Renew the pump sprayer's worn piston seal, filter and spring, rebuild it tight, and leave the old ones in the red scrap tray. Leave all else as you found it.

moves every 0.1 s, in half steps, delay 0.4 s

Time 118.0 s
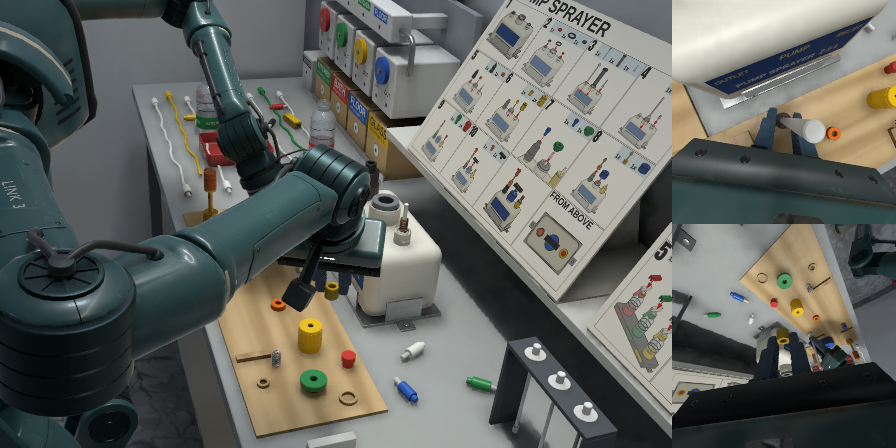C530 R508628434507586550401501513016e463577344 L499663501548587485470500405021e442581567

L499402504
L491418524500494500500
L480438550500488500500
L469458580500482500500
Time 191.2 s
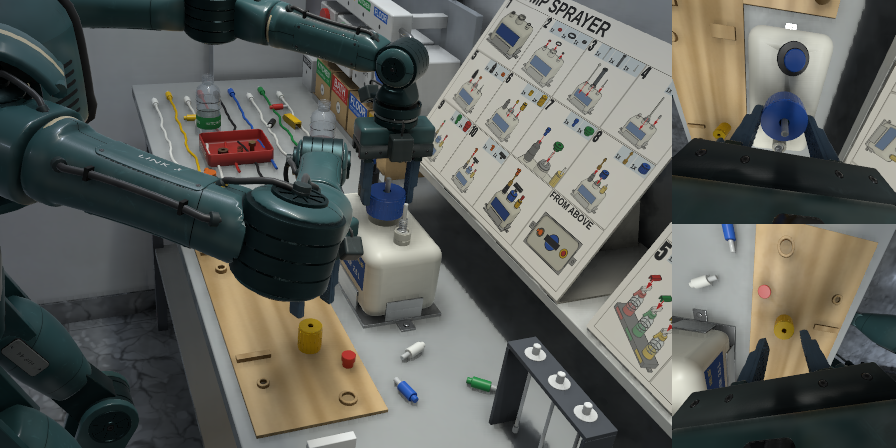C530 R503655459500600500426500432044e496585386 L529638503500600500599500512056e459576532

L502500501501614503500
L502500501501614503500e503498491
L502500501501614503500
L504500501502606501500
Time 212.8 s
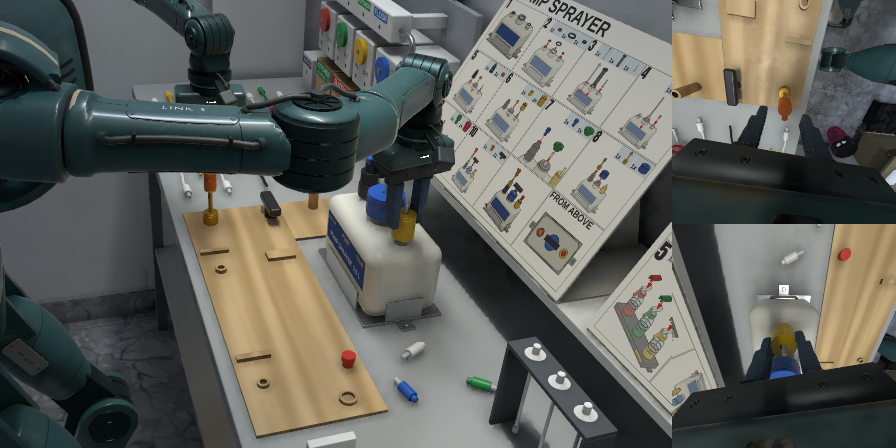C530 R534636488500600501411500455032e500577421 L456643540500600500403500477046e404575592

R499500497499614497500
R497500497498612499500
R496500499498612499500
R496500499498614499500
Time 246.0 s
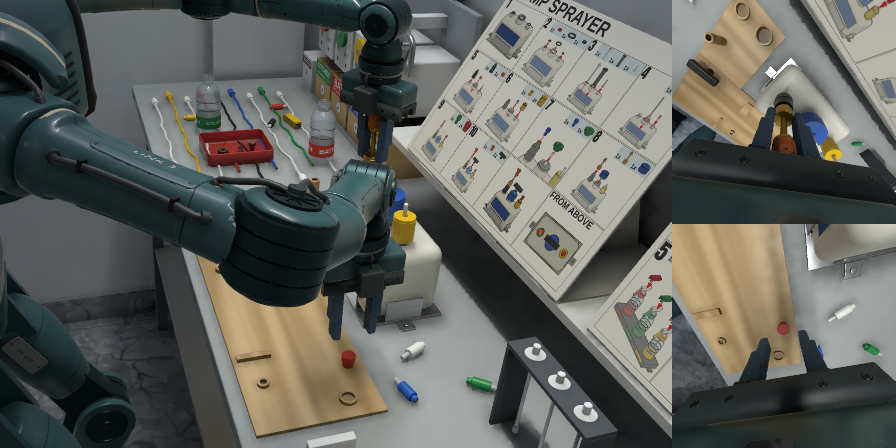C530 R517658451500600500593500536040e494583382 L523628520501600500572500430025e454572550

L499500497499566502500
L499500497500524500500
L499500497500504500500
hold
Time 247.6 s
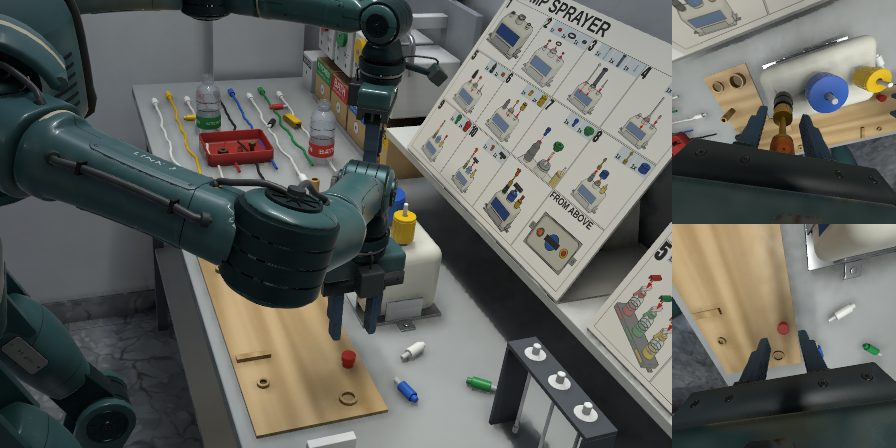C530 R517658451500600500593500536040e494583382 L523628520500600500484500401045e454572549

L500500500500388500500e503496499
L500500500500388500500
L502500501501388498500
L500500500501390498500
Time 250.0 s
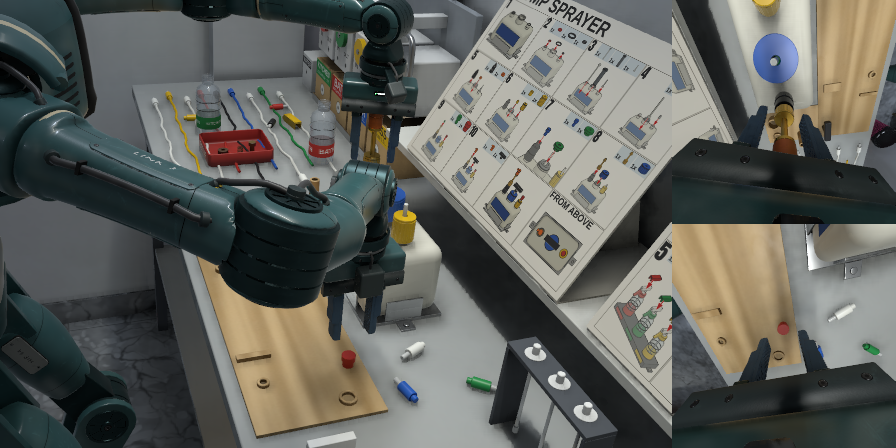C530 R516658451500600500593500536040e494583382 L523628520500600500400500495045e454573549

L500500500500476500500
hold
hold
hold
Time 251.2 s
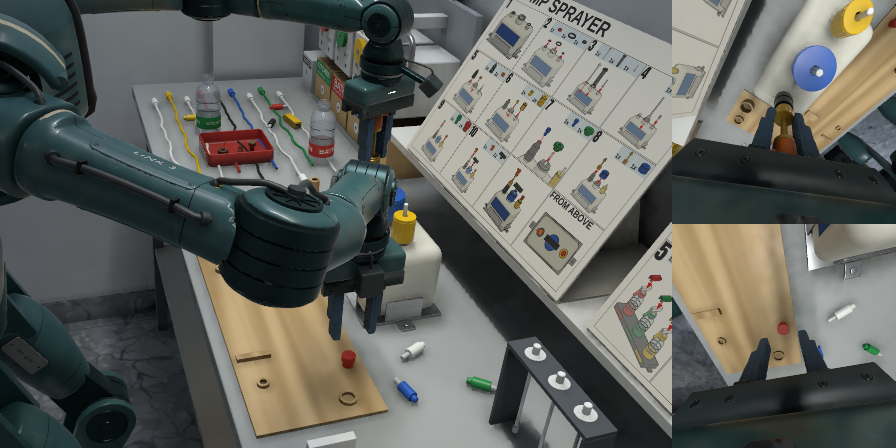C530 R517658451500600500593500536040e494583382 L523628520499600499419499441024e454572549

L501500498500610500500
L501500498499610502500
L503500499499612502500e501496498
L503500499499612502500
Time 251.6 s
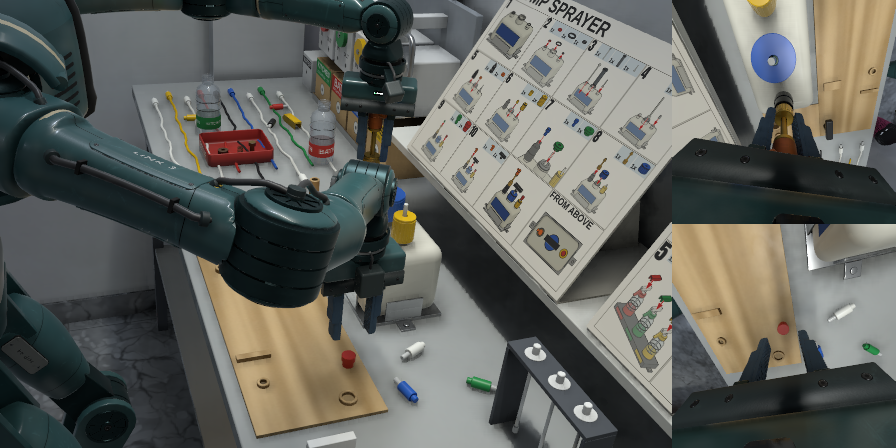C530 R516658451500600500593500536040e494583382 L523628520499600500400499508024e454572549

L503500499499612502500
L503500499499612502500
L503500499499612502500e503498497
L503500499499610502500
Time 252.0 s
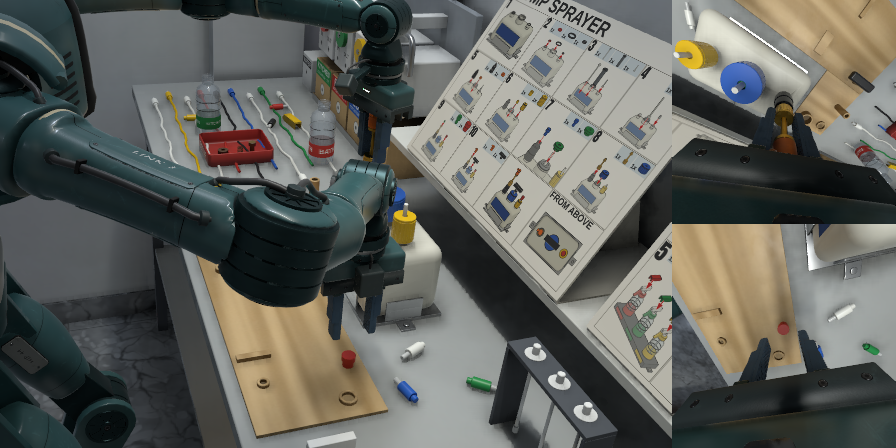C530 R516658451500600500593500536040e494583382 L523628520500600500438500579024e454572549

L503500497500610500500
L503500497500606500500e499498502
L503500497500584500500
L501500496500556500500
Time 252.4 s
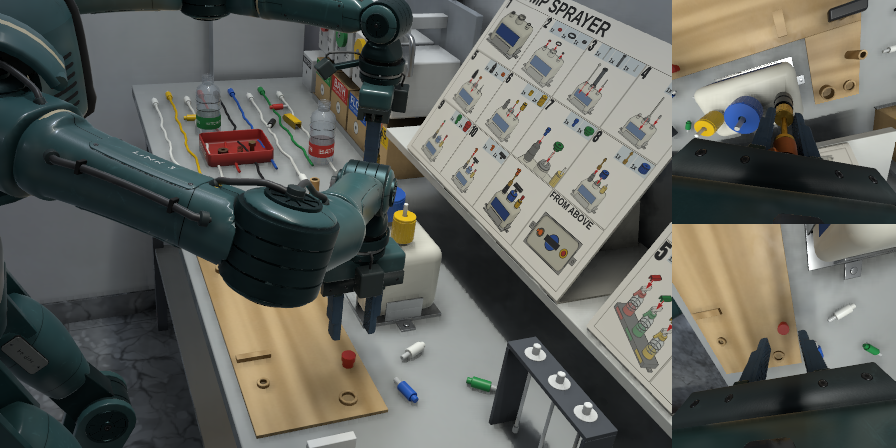C530 R516658451500600500593500536040e494583382 L523628520500600500526500596025e454572549

L501500496498542499500
L501500496497540501500
L501500496497540501500
L501500496499540502500
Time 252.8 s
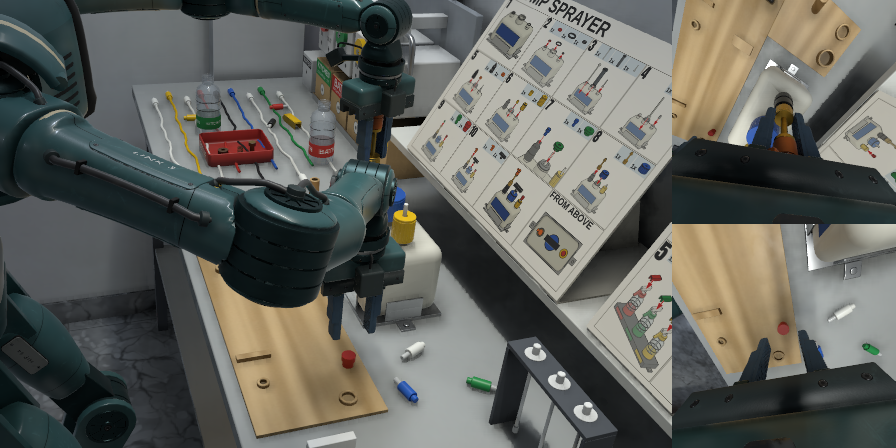C530 R516658451500600500593500536040e494583382 L523628520500600501581499558024e454572549

L501500496499540502500e501494498
L501500496497540501500
L501500496497540501500
L501500496499540502500
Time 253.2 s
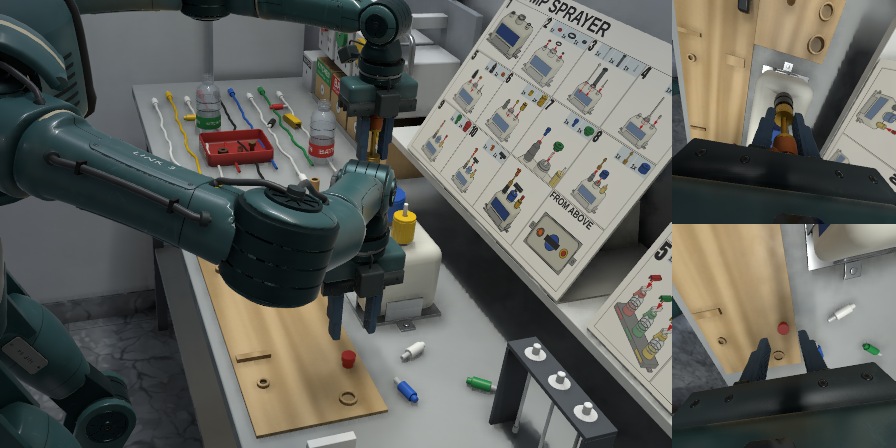C530 R516658451500600500593500536040e494583382 L523628520500600501595499532024e454573549

L501500496499540502500
L501500496499540502500
L501500496499538502500
L501500496499538502500
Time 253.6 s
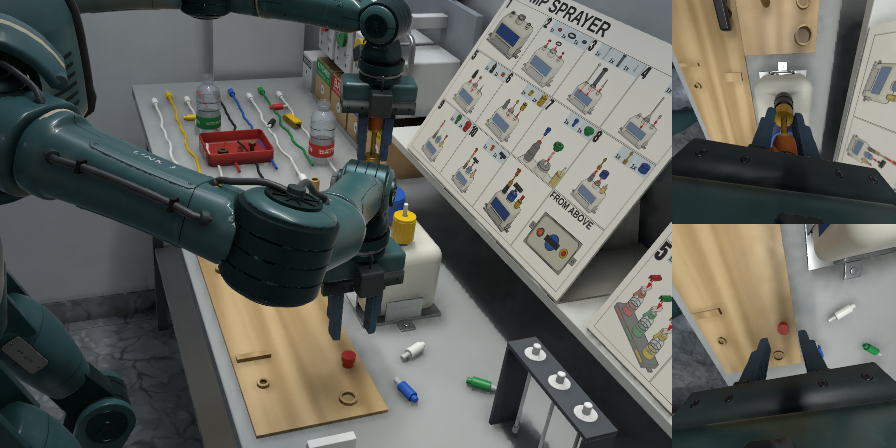C530 R516658451500600500593500536040e494583382 L523628520501600501600499503024e454572550

L501500496499540502500
L501500496499538502500
L500500500500494500500
L500500500500478500500
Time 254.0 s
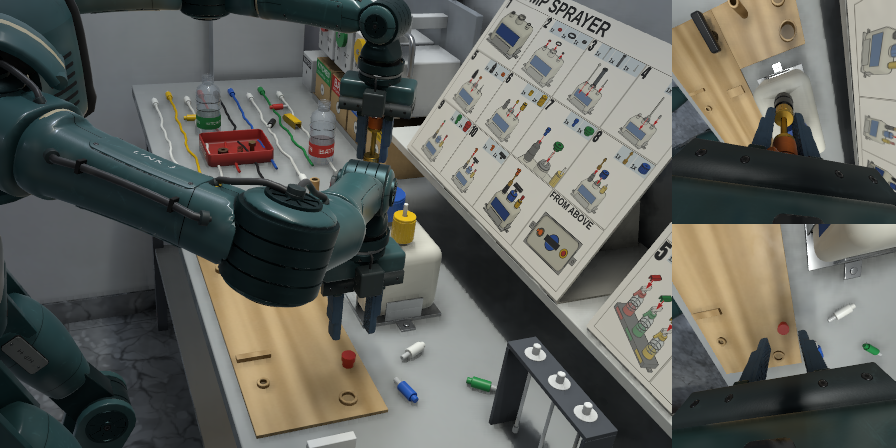C530 R516658451500600500593500536040e494583382 L523628520501600501597499474025e454572550

hold
hold
hold
R498526499 L501500498499534502500
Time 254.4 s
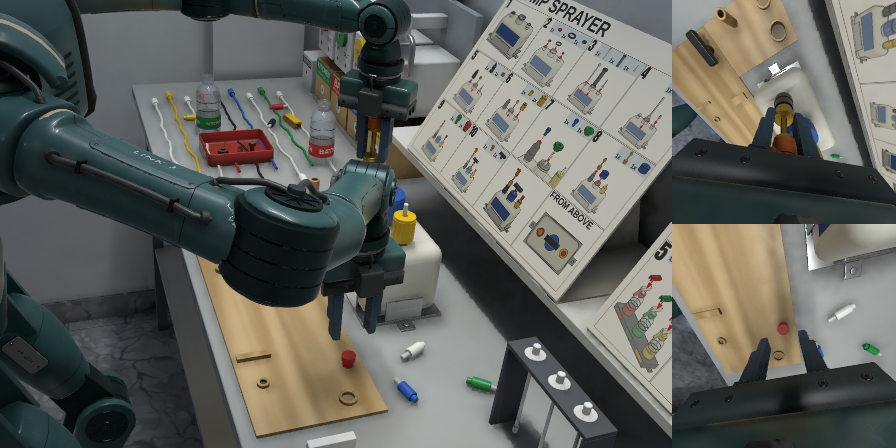C530 R517658451500600500593500536040e494583382 L523628520501600500593499464025e454573550

R499552497 L500500500501564503500
R499562497 L500500500501550503500
R498552499500500500471 L500500500501520503521
R498532499
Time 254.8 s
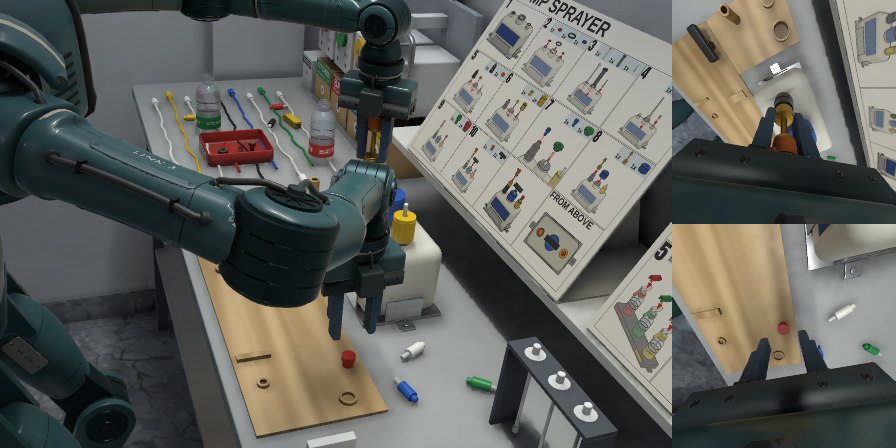C530 R517659451500600500593500536040e494583382 L523628520501600500593499463025e454573550

hold
hold
hold
hold
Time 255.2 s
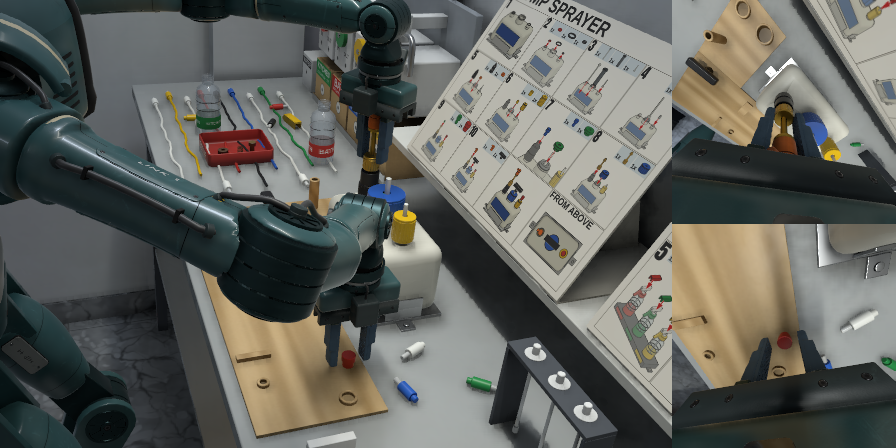C530 R516670451500600500593500536033e494589384 L523628520501600500579499439031e454573550

R502496501 L500496500
R501474503 L500470500
R504448508 L500438500e498460499
R511424523 L498404499
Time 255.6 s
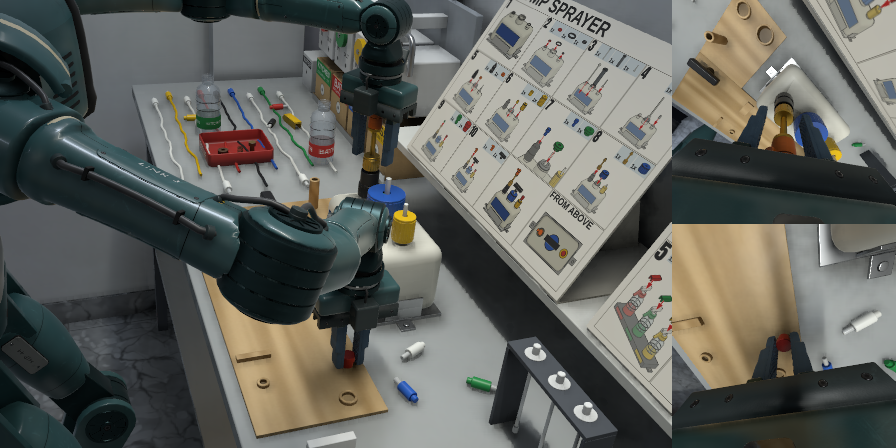C530 R516671451500600500593500536019e494589384 L523628520500600501579500439046e454573549

R517408540 L497388501500498500500
R525402556e519458541 L492396505500494500500
R528404563e522456557 L480418514500486500503
R532406569 L457464531500470500500
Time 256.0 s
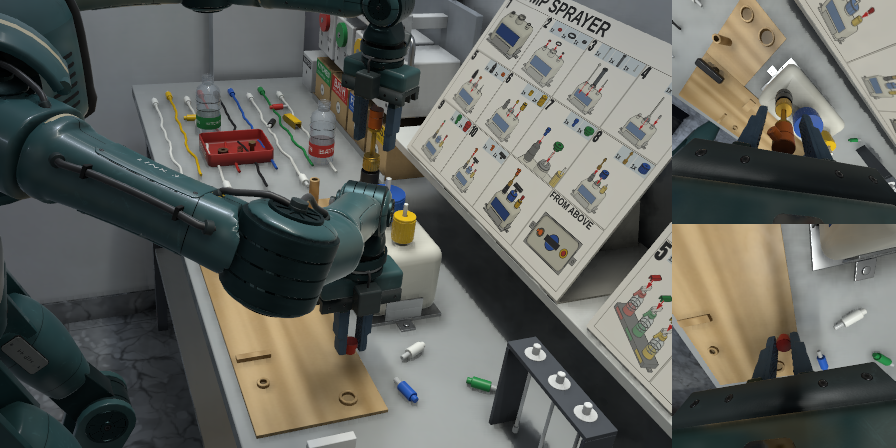C530 R517665452500600500593500536019e494587384 L523622520500600501579500439046e454569549

R534410572 L436510547500454500500
R534414578 L427546556499448502500
R535422581 L427566555497448501500
R535436579 L430578551498450499500e440536578
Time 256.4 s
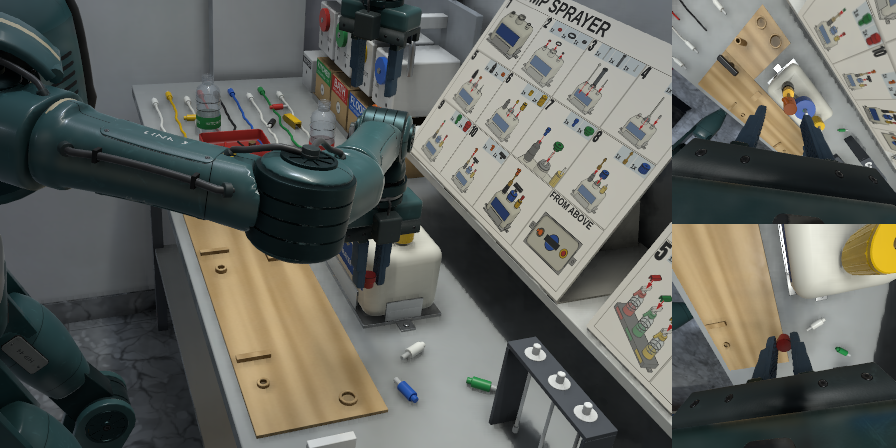C530 R522643464500600500593500536019e498579392 L520599522501600501583500445049e453558549

R532456571 L434586548500452500500
R522488551 L437590545499456502500
R512516526 L440594542499458502500
R505520508 L445600540499462502500
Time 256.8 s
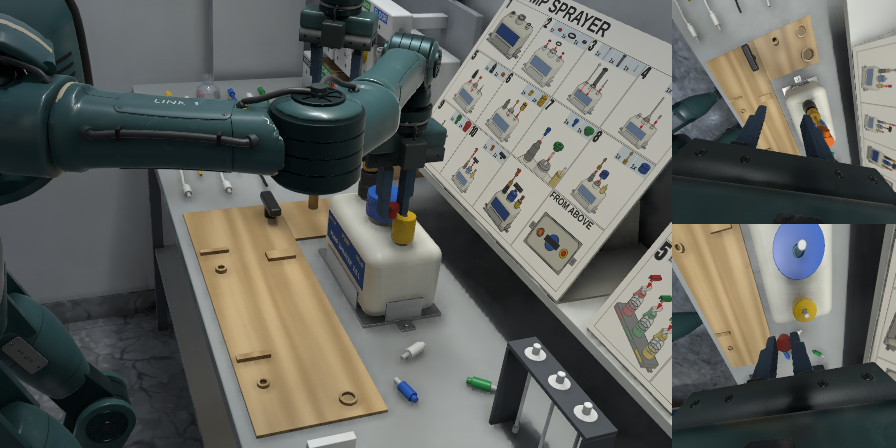C530 R529625481500600499593501536019e501571409 L505609533501600500598499479049e442564568

L451604536500464500500
L457608531500470500500e458540523
R500500500 L466606524500476500500
L479590516500486500500
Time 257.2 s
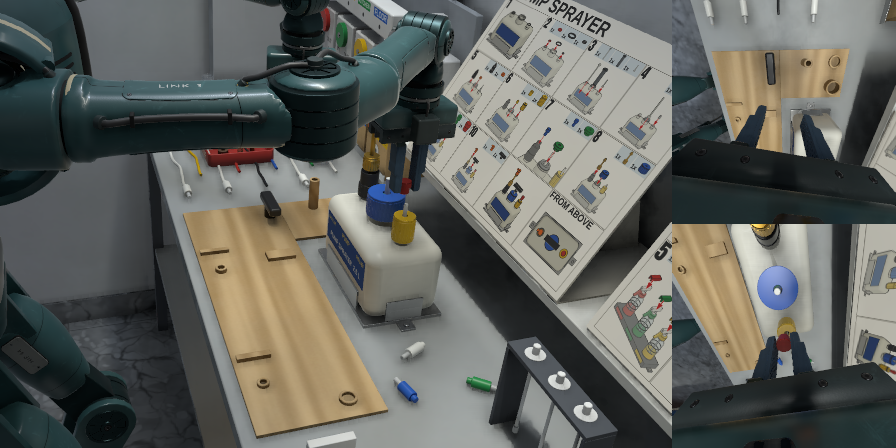C530 R533623490500600499593500536019e500569423 L491628543500600500599500512049e429572580

L490566509500492500500
L497536503
hold
hold
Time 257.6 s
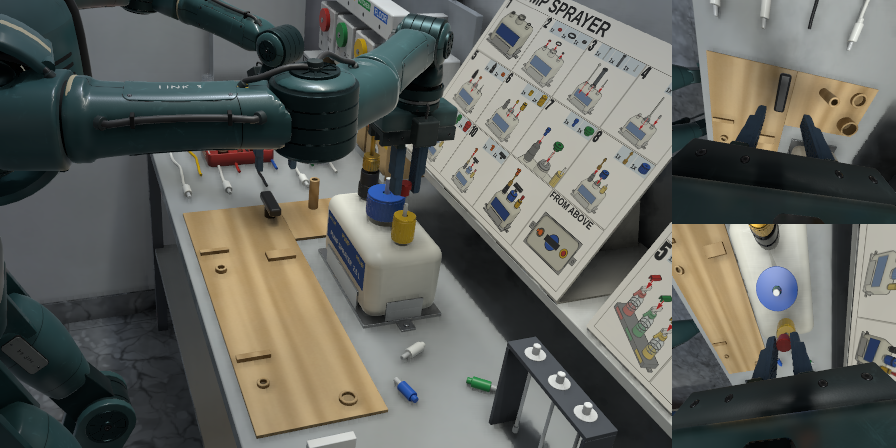C530 R533624490500600500593500536019e500570423 L483651548500600500595500532049e420582585

hold
hold
hold
R501502496
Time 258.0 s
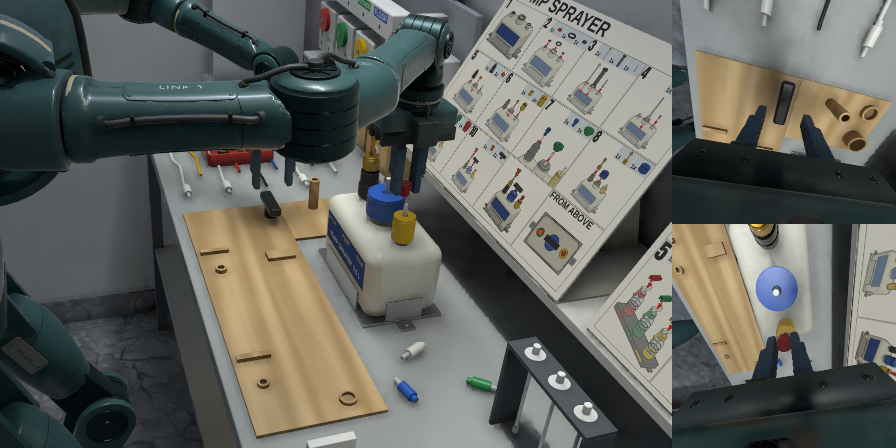C530 R533624490500600500593500536019e500570423 L482658549500600500594500534049e419586585

R505504493
R506506489
R506506489
R502506494
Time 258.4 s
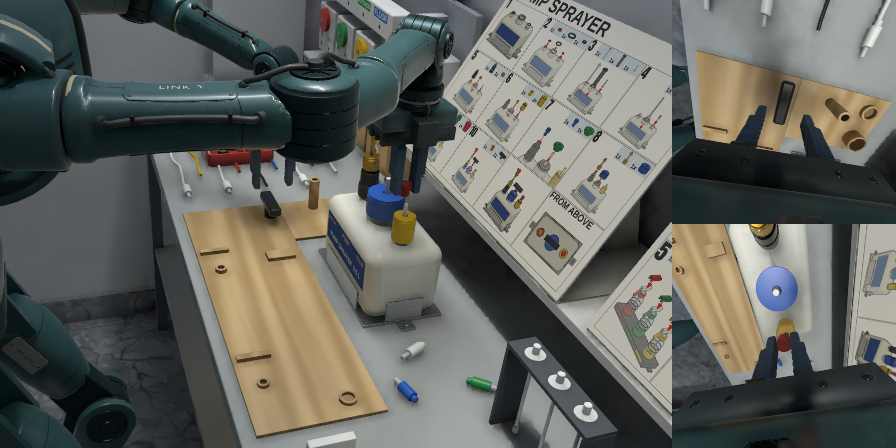C530 R533624490500600500593500536019e500570423 L482658549500600500594500534049e419586585

R501508498
R500510500
R500512500
R500512500
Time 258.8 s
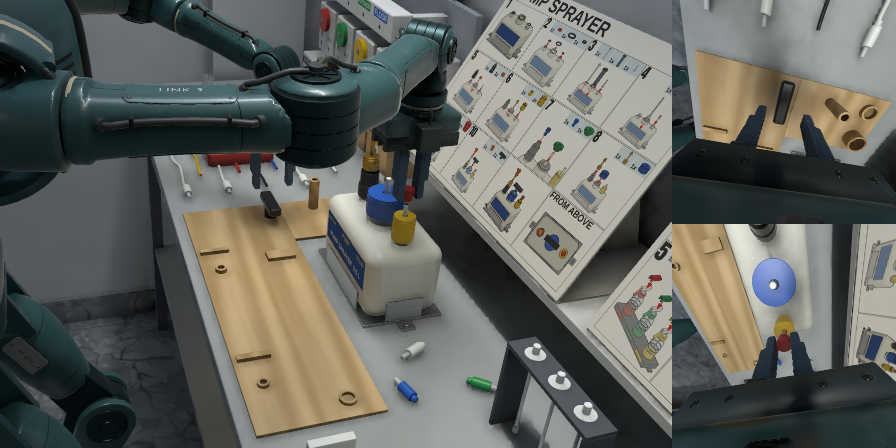C530 R534625488500600500593500536019e500570421 L482657549500600500594500534049e419586585

R500510500
R500510500
R500512500
R500512500
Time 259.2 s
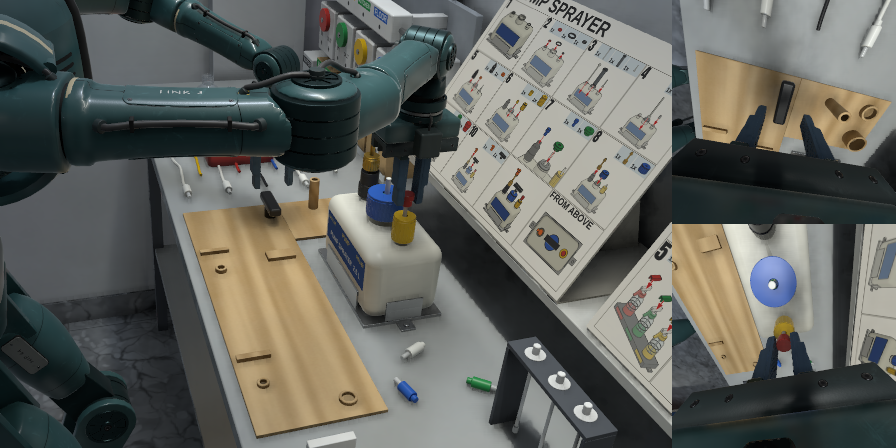C530 R534627488500600500593500536019e500571421 L482657549500600500594500534049e419586585

R500514500
R500516500
R500514500
R502502501
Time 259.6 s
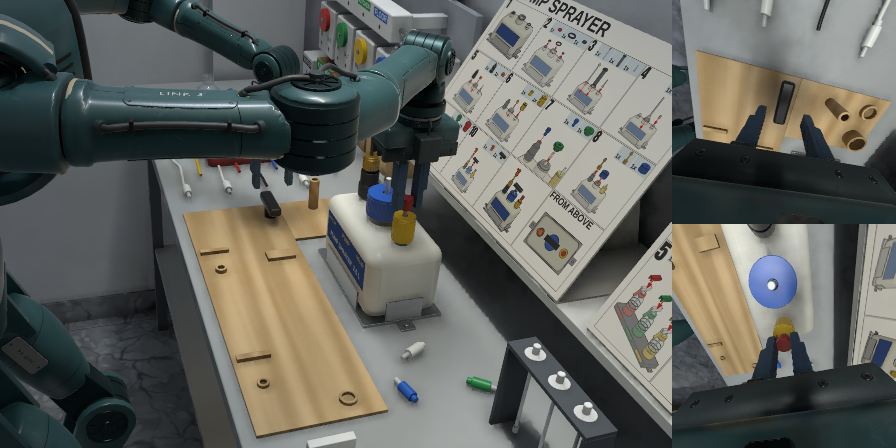C530 R534628488500600500593500536019e500572421 L482657549500600500594500534049e419586585

hold
hold
R500502500
hold
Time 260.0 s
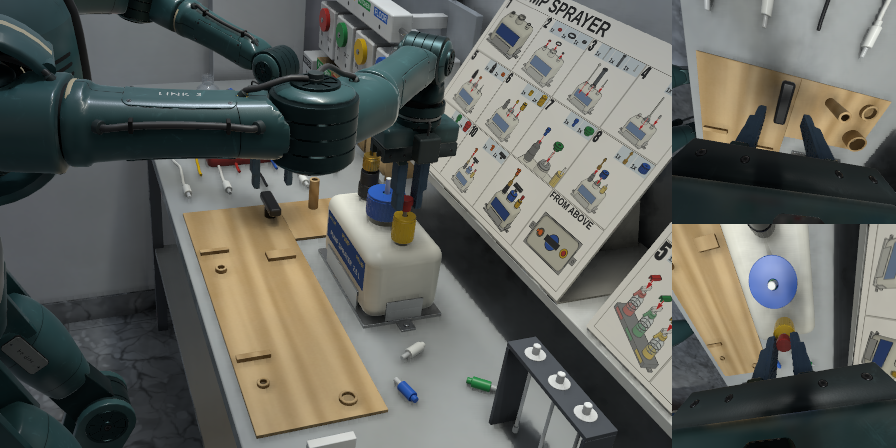C530 R534629488500600500593500536019e500573421 L482657549500600500594500534049e419586585

hold
R500502500500500500521 L499526502
L497552503
L497562501
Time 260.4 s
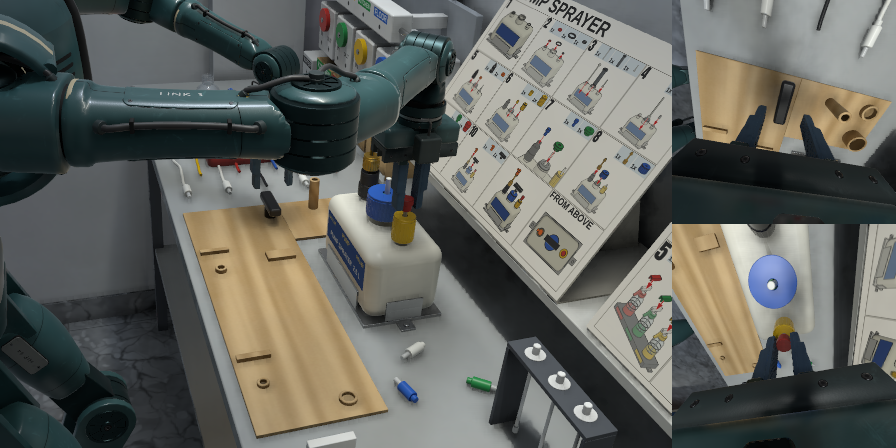C530 R534629488500600499593500536019e500572422 L482657549500600500594500534049e419586585

L500552500500500500463
L500532500
hold
hold
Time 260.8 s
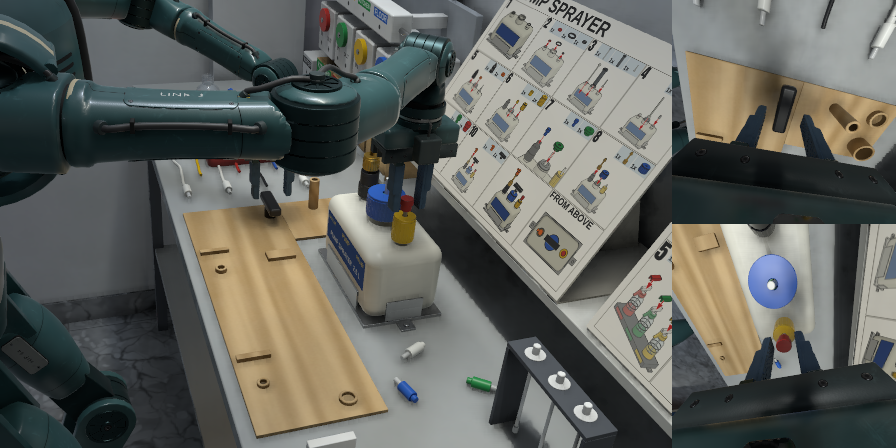C530 R534629488500600499593500536034e500573421 L482665550500600500594500534049e419588585

hold
hold
L500494500
L500470500
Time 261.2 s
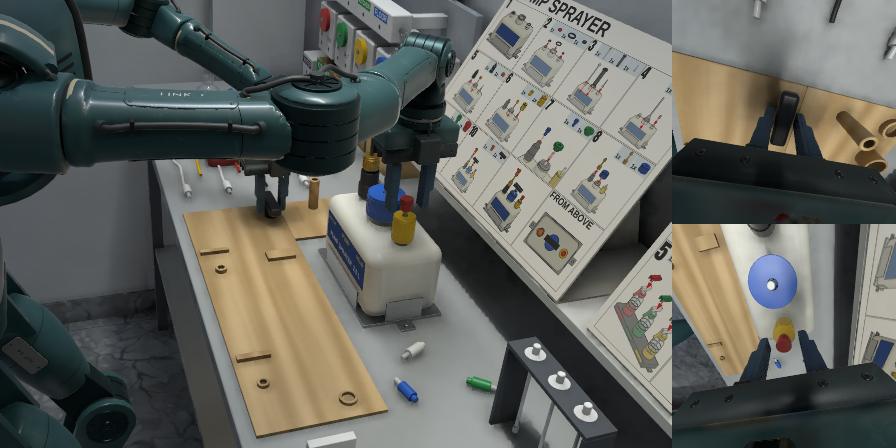C530 R534629488500600499593500536040e500573421 L482670549500600500594500534024e419592583

R498494499 L503438499
R496472494 L508406490
R492450482500500500520 L518386481e514448503
R477450447 L529380468
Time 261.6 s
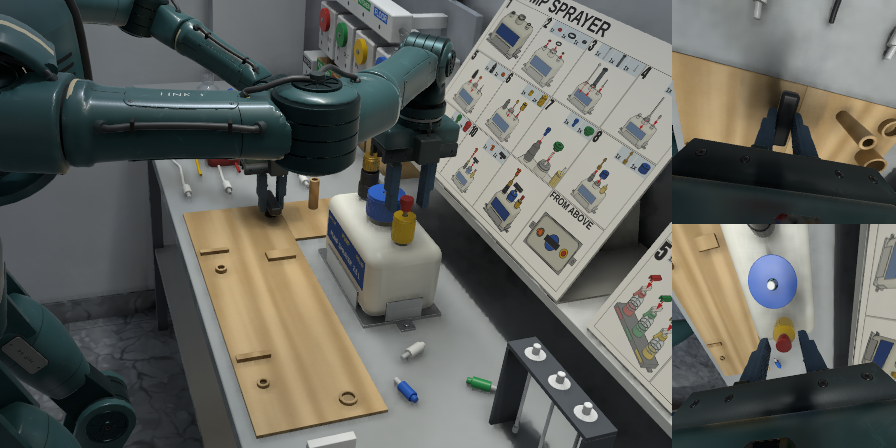C530 R534629488500600499593500536040e500573421 L481669549500600500594500534021e419591584

R460466411 L540382455
R447490387 L549386447
R443506382 L555390443
R442520379 L558396440e564448447
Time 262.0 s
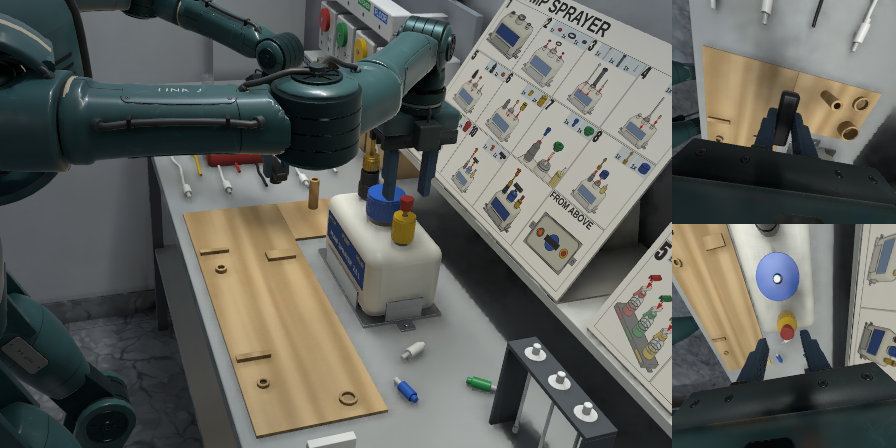C530 R533622485500600499593500536049e500570419 L484648547500600500594500534021e420584585

R443526380 L561402437
R445530382 L563406431
R446530389 L569412427
R454528409499500502500e445506412 L575424421501500498500
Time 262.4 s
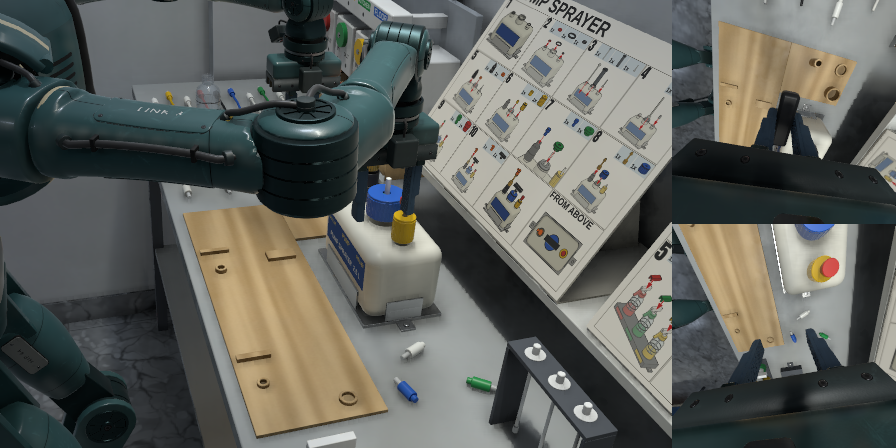C530 R522620461501600500593499536060e499568394 L495624536499600500594501534021e431574578

R467522433e456502439 L579440416
R483514464e477500468 L579478418
L575520423
L559566443
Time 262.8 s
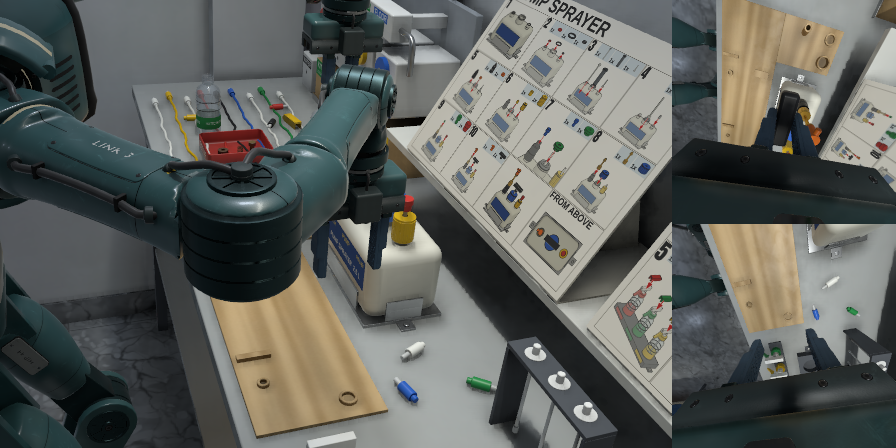C530 R511626437501600500593499536060e488572368 L510604521499600500594501534021e446563562

L541600464
L523602485
L510582495
L504548501
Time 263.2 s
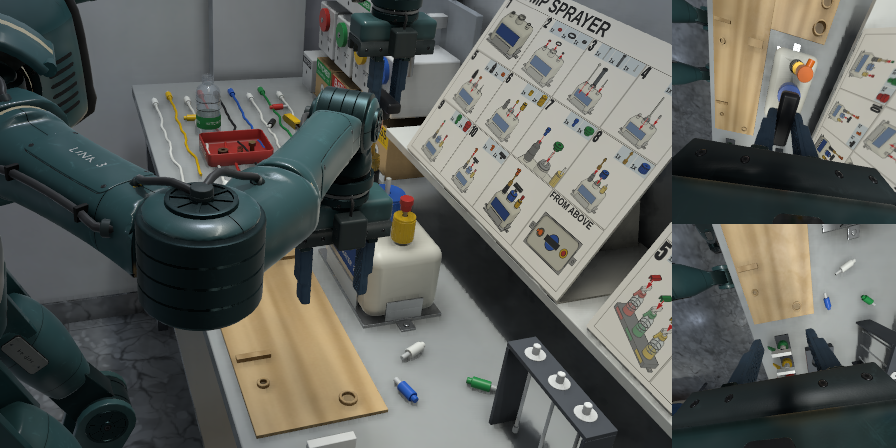C530 R508629431500600500593500536060e482572360 L526602504499600500594501534021e457559536

hold
hold
hold
L499500502
